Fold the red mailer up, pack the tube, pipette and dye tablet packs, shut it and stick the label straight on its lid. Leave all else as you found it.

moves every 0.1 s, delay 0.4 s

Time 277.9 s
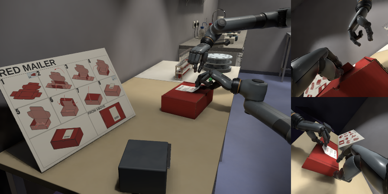C521 R562567519481597483429474435016t517523624i526569625m506544575r487541567e673509545 L558575482427556539549583474000t517460623i524449624m506448624r486457556e615577367

R466501465508496493500
R465502464509496493500e451496490
R467507467508496493500e451495486
R470512470508497493500e453500482
R475517476507497494500e460505481
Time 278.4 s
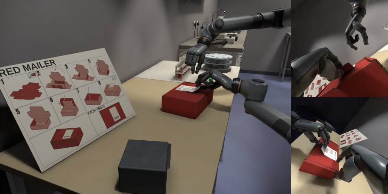C521 R555568511487598487430482431016t517523624i526569625m506544575r487541567e660510544 L559575482427556539549583474000t517460622i524449624m506448624r486457556e615577368

R482520484505497496500e472506484
R491517492
R497510498501500500500
R501508501
R501508500 Lt501492497i500506497m500504498
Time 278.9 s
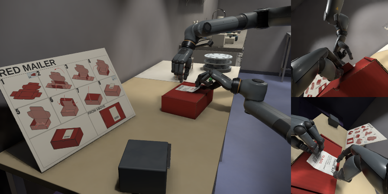C521 R539574496501600500434501425016t517523624i526569625m506544575r487541567e637510535 L558575482427556539549583474000t517460622i524449624m506448624r486457556e615577368

Lt500497499i500502499m500501499
R501508501 Lt500501500i500499500m500499500
Li500499500m500499500
Ri500503501
Lt500501500i500499500m500499500
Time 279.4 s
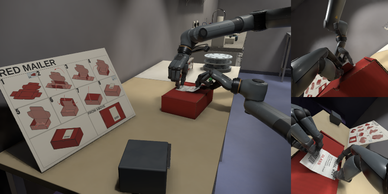C521 R537578495501600501434502425016t517523624i525568625m506544575r487541567e635512534 L559575482426555539549583474000t517460622i524448624m506448624r486457556e615577368

Ri500503501 Lt500504500i500497500m500496500
Ri500504501 Lt500504500
Lt500504500
Lt500503500
Ri500504501 Lt500504500i500496500m500497500r500500501
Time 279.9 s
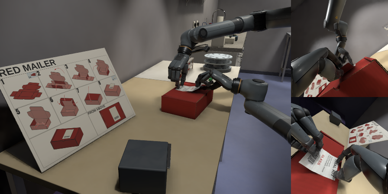C521 R537578495501600501434501425016t517524624i525567625m506544575r487541567e636512534 L559575482426555539549583474000t517462622i524447624m506446624r486457556e615577367

Ri500505501 Lt501506500i501493500m500495500r500501505
Lt501507501m500495501r500503506
Lt501506501r500502507
L501500499r500501505
Rt499500499i500505501 L507501495r500500504
